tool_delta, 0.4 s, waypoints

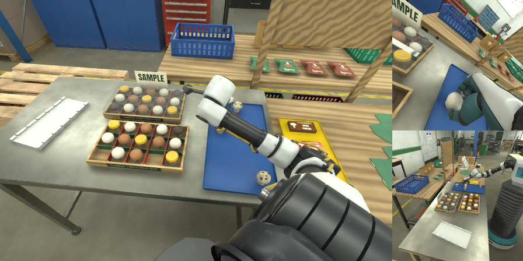R 84 515 560, 0 100 1, 25 -1 97, 24, tips 15 18 124, 16 72 125, 7 44 67, -10 41 59, -22 41 53. Base. Head -43 46. Camera 1471, 1 73 68, 100 -1 0

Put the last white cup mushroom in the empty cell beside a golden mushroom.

R585416500501500447486t501506499i500494499m500500500r500500501l501500500 B500500500 E501500
